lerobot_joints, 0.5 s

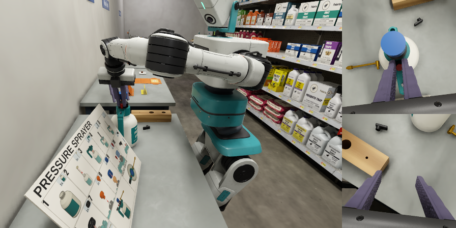R joints 85 55 -94 70 -63 86 -102, 487 -319 128, -18 43 -89, 92 40 0, 70. L joints 102 25 -99 92 -66 66 -35, 461 -14 225, -5 -41 -91, -99 12 0, 12. Torso joints 338. Base. Camera 399 787 536, -17 -90 -41, -98 16 6
{"right_j1.pos": 84.8, "right_j2.pos": 55.2, "right_j3.pos": -94.1, "right_j4.pos": 69.8, "right_j5.pos": -62.5, "right_j6.pos": 86.1, "right_j7.pos": -101.8, "right_grip.pos": 55, "left_j1.pos": 101.6, "left_j2.pos": 25.4, "left_j3.pos": -98.5, "left_j4.pos": 92.2, "left_j5.pos": -66.0, "left_j6.pos": 65.7, "left_j7.pos": -34.8, "left_grip.pos": 10, "t1.pos": 337.7, "forward.pos": 0.0, "left.pos": 0.0, "turn_left.pos": 0.0}

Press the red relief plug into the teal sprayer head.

{"right_j1.pos": 84.7, "right_j2.pos": 54.8, "right_j3.pos": -94.1, "right_j4.pos": 69.1, "right_j5.pos": -62.4, "right_j6.pos": 86.2, "right_j7.pos": -102.1, "right_grip.pos": 55, "left_j1.pos": 100.7, "left_j2.pos": 24.5, "left_j3.pos": -101.0, "left_j4.pos": 91.7, "left_j5.pos": -66.3, "left_j6.pos": 63.2, "left_j7.pos": -35.5, "left_grip.pos": 0, "t1.pos": 337.2, "forward.pos": 0.0, "left.pos": 0.0, "turn_left.pos": 0.0}
